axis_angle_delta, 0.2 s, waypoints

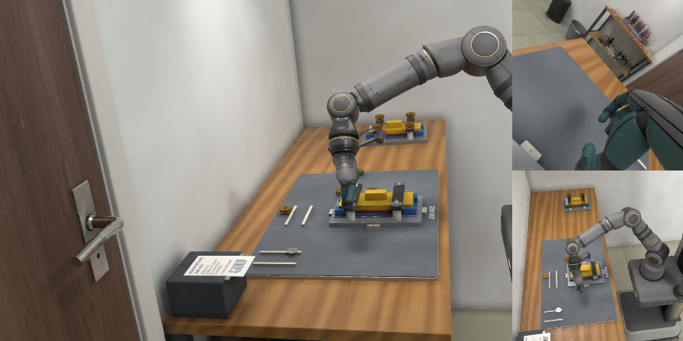R 482 104 836, -1 0 -100, -3 100 0, 21, tips 14 16 90, 14 62 92, 5 37 62. Base. Camera 285 1287 1338, 30 -90 -31, -95 -27 -14

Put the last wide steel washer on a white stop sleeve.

position: 6.7 4.8 -0.8; rotation: -0.01 -0.02 -1.00 10.2; gripper: 2.1; thumb: 0.0 0.0 0.0; index: 0.0 0.0 0.0; middle: 0.0 0.0 0.0
base: 0.0 0.0 0.0
